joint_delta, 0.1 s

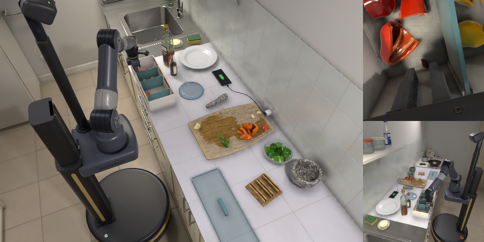R joints -62 54 68 0 59 -119, 319 485 52, 0 0 -100, 1 -100 0, 19. Torso joints 580. Base. Camera 118 -925 1226, 21 60 -77, 93 -37 -4

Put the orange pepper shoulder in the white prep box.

R501458487500555499500
